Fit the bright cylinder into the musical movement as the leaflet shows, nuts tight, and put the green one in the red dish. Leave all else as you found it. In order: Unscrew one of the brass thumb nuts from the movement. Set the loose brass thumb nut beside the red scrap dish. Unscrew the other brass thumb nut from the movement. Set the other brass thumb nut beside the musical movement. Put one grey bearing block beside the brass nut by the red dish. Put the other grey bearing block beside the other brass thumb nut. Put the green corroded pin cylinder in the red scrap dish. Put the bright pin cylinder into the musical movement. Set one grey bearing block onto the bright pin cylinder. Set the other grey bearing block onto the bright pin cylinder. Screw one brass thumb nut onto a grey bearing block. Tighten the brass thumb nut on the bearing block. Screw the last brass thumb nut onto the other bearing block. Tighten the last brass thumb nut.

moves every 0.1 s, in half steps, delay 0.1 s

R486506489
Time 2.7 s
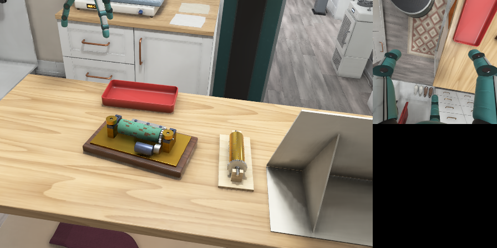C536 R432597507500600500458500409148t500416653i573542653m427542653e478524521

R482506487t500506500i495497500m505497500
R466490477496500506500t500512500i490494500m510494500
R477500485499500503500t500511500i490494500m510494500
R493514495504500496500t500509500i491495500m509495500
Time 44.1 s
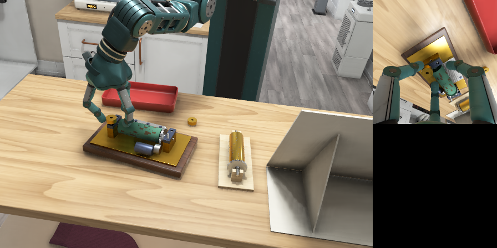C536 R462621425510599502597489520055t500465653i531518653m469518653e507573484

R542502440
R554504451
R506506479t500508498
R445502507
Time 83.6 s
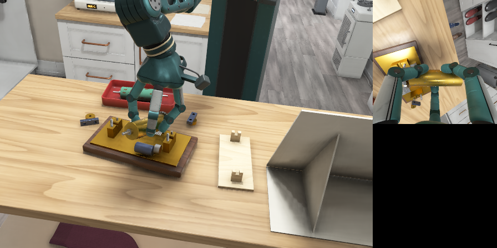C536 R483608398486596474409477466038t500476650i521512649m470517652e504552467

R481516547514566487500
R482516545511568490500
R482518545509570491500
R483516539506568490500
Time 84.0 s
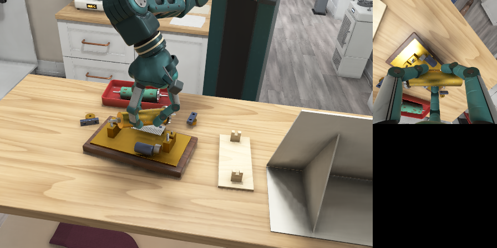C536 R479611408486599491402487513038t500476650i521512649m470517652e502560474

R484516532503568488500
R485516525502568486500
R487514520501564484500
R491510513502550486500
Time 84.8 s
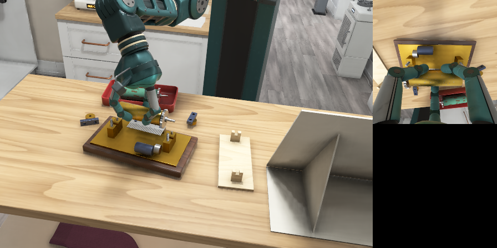C536 R476615416501600500433501574038t500476650i521512649m470517652e501569483

R500500500501500502500
hold
hold
hold
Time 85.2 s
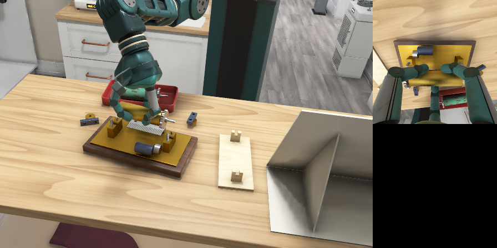C536 R476615416500600500433500575038t500476650i521512649m470517652e501569483

hold
R498520501
R497536499499502498500
R497540499
R497530499
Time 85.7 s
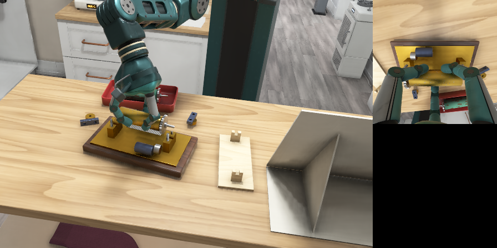C536 R475621416501600500434501575038t500476650i521512649m470517652e501569483

R500526500
R500526500
R500526500
R500524500
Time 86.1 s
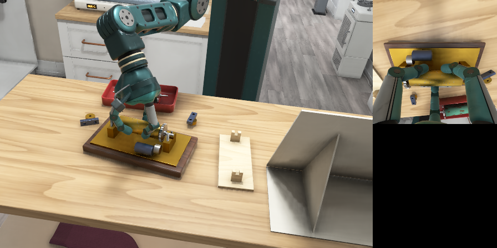C536 R475626416501600500434501575038t500476650i521512649m470517652e501570484

R500514500
R500506500
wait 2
Rt500506498i490494496m521488492
Rt500498500i499499499m512493496
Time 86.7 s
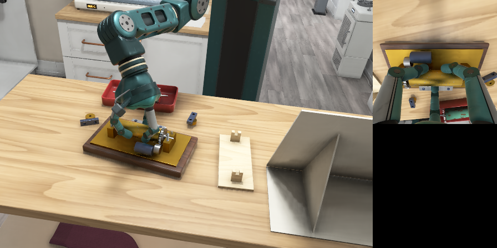C536 R475628416501600500434501575038t500476650i521512650m470517652e501570484

Rt500490502i508505502m501499499
R500498500t500487503i511507503m497501500
R500480500t500487503i512507503
R499458498i509505502
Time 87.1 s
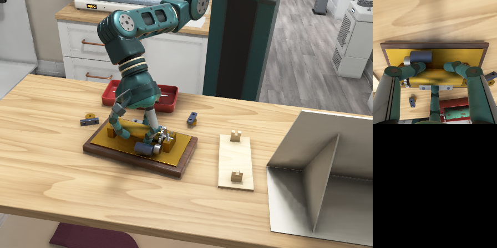C536 R475627416501600500434501575051t500467652i528516652m469518652e501570484

R503448501501502502500i503502500
R509450509502504504500t500500499
R527470529505512511500t500502499i499499499
R549490550506522517500i499499500
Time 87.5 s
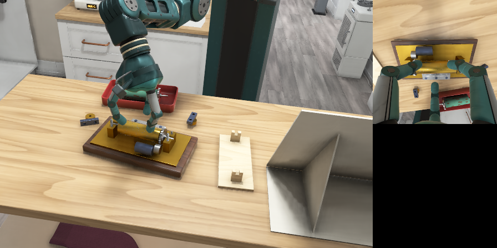C536 R477616419497600501437497578060t500461652i533519652m468519652e504573486

R565506566505530524500t500501500
R571512572504534527500
R571522572502534528500
R566528568502532528500
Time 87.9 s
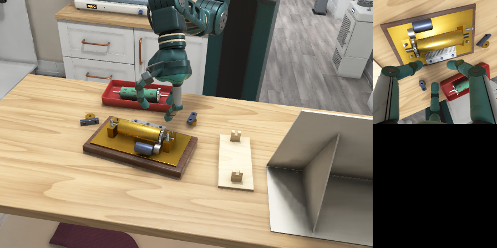C536 R491618433479598506458486590058t500462652i532519653m468519652e521587500

R563536565502530528500
R557538559499526525500
R545532547499520521500
R532524533498514514500
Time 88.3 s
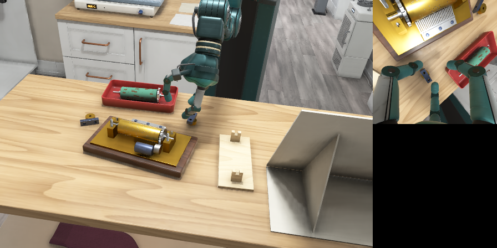C536 R503624445464593511479480596058t500462652i532519653m468519652e533594515

R515514517499508507500
hold
hold
hold
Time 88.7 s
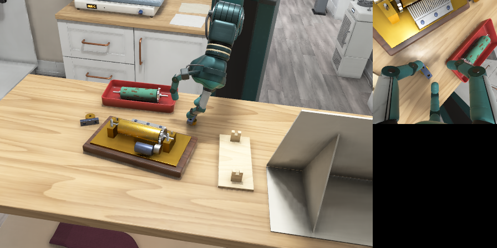C536 R505626448461591512484480597058t500462652i532519653m468519652e534594518

R500520500t500497500i503501500m497502500
R499536503
R499542503
R498536501
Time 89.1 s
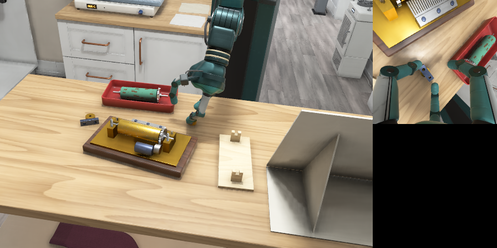C536 R505630448461591512484480597063t500460652i534520653m466520652e535595520

R500524500
R500510500
hold
hold
Rt500505500i496497500m504498500
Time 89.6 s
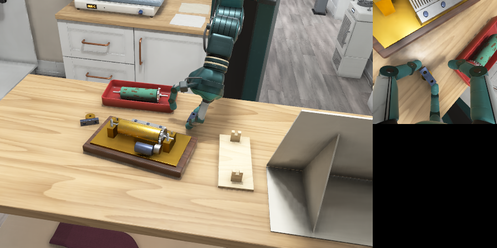C536 R505634448462591512483480597064t500460652i535520653m465520652e535595521

hold
Rt500505500i496497500m504498500
Rt500504500i496498500m504498500
Rt500502499i497498499
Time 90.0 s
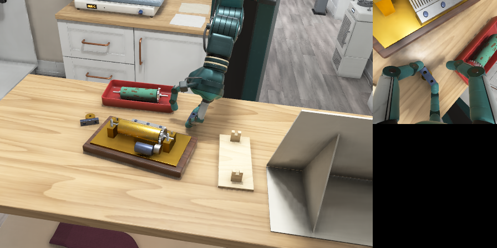C536 R505634448462591512483480597055t500465652i530517652m468518652e535595521

Rt500505499i494496498m507496498
Rt500508497i491495496m511494496
Ri492495497
R500490500t500510498i493496498m511493497
